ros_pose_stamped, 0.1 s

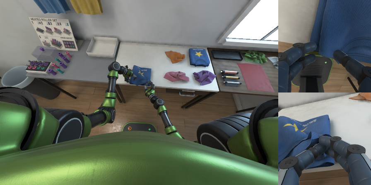R 537 -74 829, 97 0 -25, -3 -99 -10, 0, tips 0 -4 144, 12 -1 144, -12 6 148. L 558 98 837, 7 -19 -98, 13 -97 20, 29, tips 0 23 145, 12 -22 147, -12 -22 147. Base. Head 3 66. Camera 92 3 1600, 41 2 -91, 5 -100 0
right_pose: {position: {x: 0.5371, y: -0.0742, z: 0.8295}, orientation: {x: -0.791, y: 0.043, z: -0.610, w: 0.030}}
right_gripper: {position: 0.0000}
right_thumb: {thumb_x: 0.0000, thumb_y: -0.0040, thumb_z: 0.1436}
right_index: {index_x: 0.0115, index_y: -0.0006, index_z: 0.1443}
right_middle: {middle_x: -0.0115, middle_y: 0.0059, middle_z: 0.1475}
left_pose: {position: {x: 0.5578, y: 0.0982, z: 0.8375}, orientation: {x: 0.992, y: 0.068, z: 0.026, w: 0.099}}
left_gripper: {position: 0.0285}
left_thumb: {thumb_x: 0.0000, thumb_y: 0.0234, thumb_z: 0.1454}
left_index: {index_x: 0.0115, index_y: -0.0221, index_z: 0.1465}
left_middle: {middle_x: -0.0115, middle_y: -0.0224, middle_z: 0.1468}
base: {forward: 0.0000, left: 0.0000, turn_left: 0.000}
head: {pan: 0.049, tilt: 1.151}

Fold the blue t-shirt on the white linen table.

right_pose: {position: {x: 0.5372, y: -0.0742, z: 0.8294}, orientation: {x: -0.791, y: 0.043, z: -0.610, w: 0.030}}
right_thumb: {thumb_x: 0.0000, thumb_y: 0.0179, thumb_z: 0.1302}
right_index: {index_x: 0.0115, index_y: -0.0144, index_z: 0.1363}
right_middle: {middle_x: -0.0115, middle_y: -0.0159, middle_z: 0.1359}
left_pose: {position: {x: 0.5599, y: 0.0943, z: 0.8267}, orientation: {x: 0.992, y: 0.068, z: 0.027, w: 0.100}}
left_gripper: {position: 0.0289}
left_thumb: {thumb_x: 0.0000, thumb_y: 0.0229, thumb_z: 0.1459}
left_index: {index_x: 0.0115, index_y: -0.0224, index_z: 0.1466}
left_middle: {middle_x: -0.0115, middle_y: -0.0227, middle_z: 0.1469}
base: {forward: -0.0002, left: 0.0000, turn_left: 0.000}
